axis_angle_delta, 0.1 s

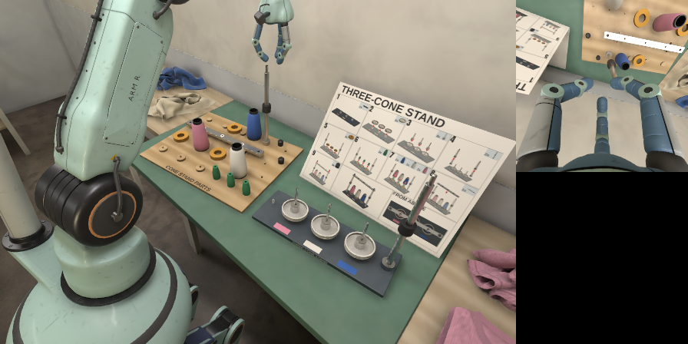R 543 -2 1108, 0 0 -100, 39 92 0, 31, tips 0 -24 147, 20 11 146, -20 12 147. Base. Camera -157 -409 1397, 62 42 -66, 55 -84 -1

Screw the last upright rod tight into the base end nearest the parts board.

position: 1.0 2.6 -0.6; rotation: 0.03 0.01 1.00 11.4; gripper: 3.1; index: 0.1 0.0 0.0; middle: 0.0 0.0 0.0
base: 0.0 0.0 0.0
